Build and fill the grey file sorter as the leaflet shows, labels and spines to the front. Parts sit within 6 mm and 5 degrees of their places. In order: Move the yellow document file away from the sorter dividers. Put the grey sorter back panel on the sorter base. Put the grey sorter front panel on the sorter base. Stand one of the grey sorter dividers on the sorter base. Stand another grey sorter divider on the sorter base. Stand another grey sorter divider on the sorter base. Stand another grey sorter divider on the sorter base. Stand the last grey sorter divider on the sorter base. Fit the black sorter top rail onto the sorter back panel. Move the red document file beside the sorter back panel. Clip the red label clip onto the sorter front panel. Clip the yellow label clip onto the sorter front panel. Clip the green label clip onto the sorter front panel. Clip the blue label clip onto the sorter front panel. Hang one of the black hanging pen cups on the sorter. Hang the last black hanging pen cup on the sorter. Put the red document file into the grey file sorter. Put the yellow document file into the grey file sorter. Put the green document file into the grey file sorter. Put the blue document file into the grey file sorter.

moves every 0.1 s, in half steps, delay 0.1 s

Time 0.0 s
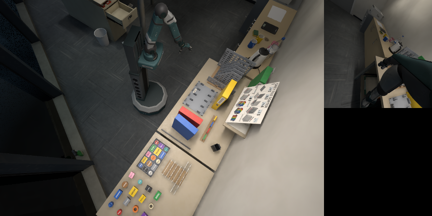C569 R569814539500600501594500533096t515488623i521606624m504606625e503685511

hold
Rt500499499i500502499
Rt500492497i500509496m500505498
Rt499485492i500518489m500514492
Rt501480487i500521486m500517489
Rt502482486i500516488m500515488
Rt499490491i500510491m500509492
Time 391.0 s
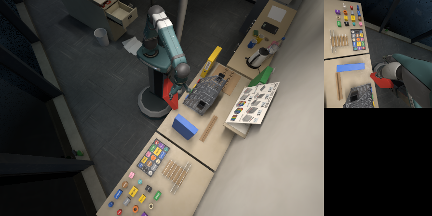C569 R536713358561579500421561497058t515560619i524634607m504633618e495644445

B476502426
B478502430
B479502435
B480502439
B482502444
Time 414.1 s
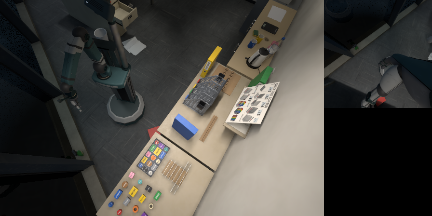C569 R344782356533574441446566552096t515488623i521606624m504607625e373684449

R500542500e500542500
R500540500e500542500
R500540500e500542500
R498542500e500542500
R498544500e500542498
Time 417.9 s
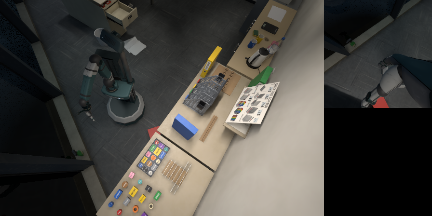C569 R343845356533574441446566552096t515488623i521606624m504607625e373747449

R500542502e500542500
R500540500e500542500
R500542500e500542500
R500544500e500542500
R500542500e500542500
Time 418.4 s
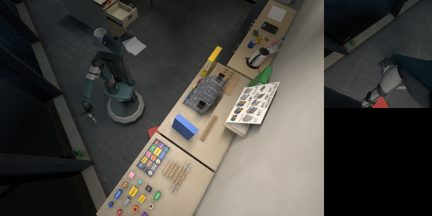C569 R343855356533574441446566552096t515488623i521606624m504607625e373758449

R500542500e500542500
R500540500e500542500
R500540500e500542500
R500542500e500542500
R500542500e500542500
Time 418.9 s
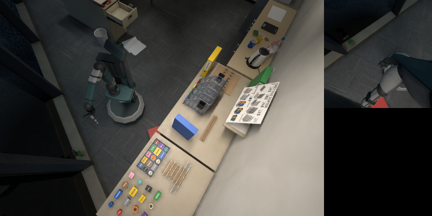C569 R343866356533574441446566552096t515488623i521606624m504607625e373770449

R500540500e500542500
R500540500e500542500
R498544500e500542500
R498544500e500544500
R500544500e500544500
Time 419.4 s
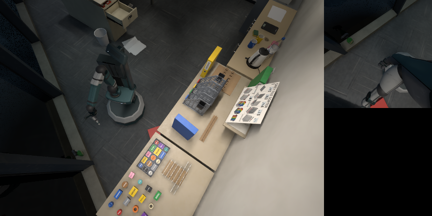C569 R343879356533574441446566552096t515488623i521606624m504607625e373781449

R500542500e500542500
R500540500e500540500
R500540500e500540502
R500542500e500542500
R500542500e500542500
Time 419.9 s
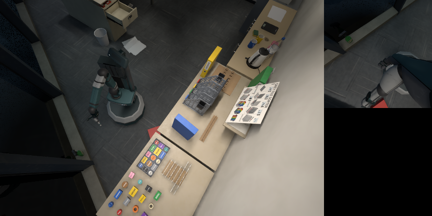C569 R343890356533573441446566552096t515488623i521606624m504607625e373792449

R500542500e500542500
R500542502e500542500
R500540502e500542502
R500540500e500542502
R500542500e500542500
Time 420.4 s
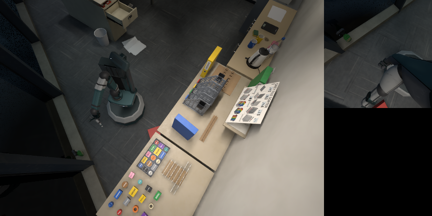C569 R343901357533574441446566552096t515488623i521606624m504607625e373803449

R500542500e500542500
R500542500e500542500
R500544500e500542500
R500542500e500542500
R500540500e500542500
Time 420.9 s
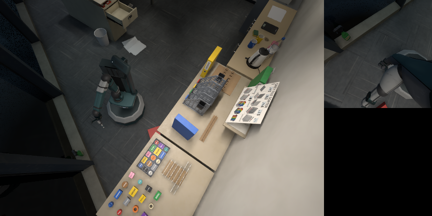C569 R343912357533573441446566552096t515488623i521606624m504607625e373815449

R500540500e500542500
R500540500e500542500
R500534500e502542502
R498528500e501540504
R498522500e501530504
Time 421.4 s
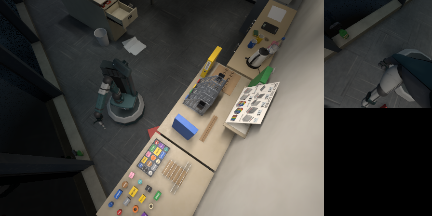C569 R343923357533574441446566552096t515488623i521606624m504607625e373826449

R500516500e500518500
Re500508500
R500504500
hold
hold
R523516498498498500500t500510502i500492502m500494500
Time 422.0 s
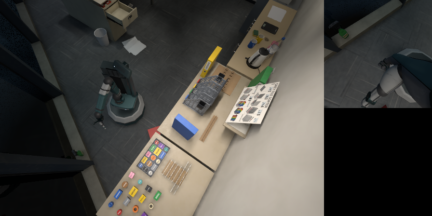C569 R343925356533574441446566552096t515488623i521606624m504607625e373830450

R546534494496494499500t500516501i500483501m500488500
R569550492494490499500t500515501i500485501m500488500
R581560490492490499500t500504500i500496500m500488500
R589564490492488499500t500503500i500498500m500495500
R591564490492488497500i500499500m500501500
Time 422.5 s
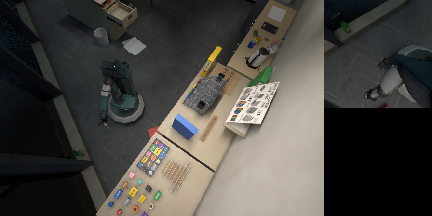C569 R356935355537571440443568546074t515503624i521591625m504594625e373830448

R593564491492488497500t500508500i500494500m500501500
R593564491491488496500t500499500i499500500m500499500
R593564493491488496500t500505500i500496500m500495500
R592564495493488495500t500498500i500501500m500497500
R592564497493488495500
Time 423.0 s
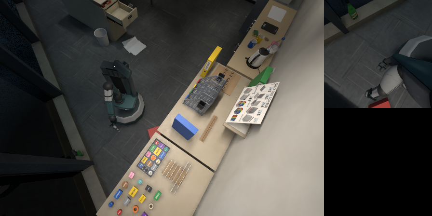C569 R377950352545566439441572535069t515506625i521588626m504592625e374832436

R593564501493490493500i500502500
R590564506493490493500
R588562510493490493500
R586560518493490493500
R585560522495490493500
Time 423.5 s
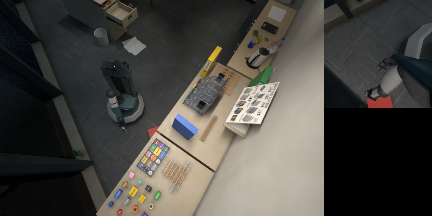C569 R402968352555559441442578524069t515505625i521589625m504589625e382837418

R580560527496490491500
R578558531496490491500
R577556534496490491500
R574556538498488491500
R572554542498488491500
